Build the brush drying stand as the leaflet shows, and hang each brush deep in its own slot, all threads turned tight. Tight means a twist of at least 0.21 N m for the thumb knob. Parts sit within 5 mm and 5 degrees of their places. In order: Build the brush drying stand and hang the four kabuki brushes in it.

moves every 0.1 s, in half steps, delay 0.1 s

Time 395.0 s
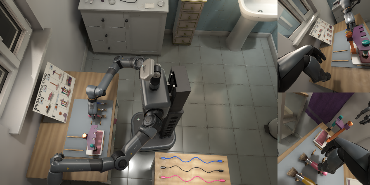C565 R412877386497600500493499400033t517522624i526572624m506572625r487540567e459846484 L378832289501600500551500414046t517485624i526422625m506422625r487460566e468812288

R494532503
R500518500
hold
hold
R500500500
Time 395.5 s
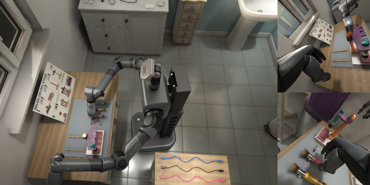C565 R410882387500600500493500400033t517522624i526572624m506572625r487540567e459847483 L378832289501600500552500414046t517485624i526422625m506422625r487460566e468812288

R500502500
R500514500
R500528500500498500500
R500534500
R498534499t500503500i500498500m500497500
R501526498t500505500i500496500m500495500
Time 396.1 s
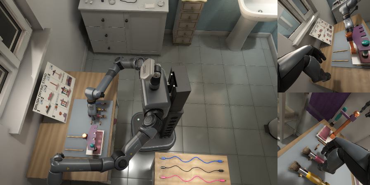C565 R410886387500600500493500400033t517522624i526572624m506572625r487540567e460848483 L378831289501600500551500414046t517485624i526422625m506422625r487460566e468812288

R502514501t500505500m500495500
R500506500t500505500i500496500m500495500
R500504500t500504500i500496500m500495500
Rt500504500i500496500m500495500
Rt500499500i500496500m500495500
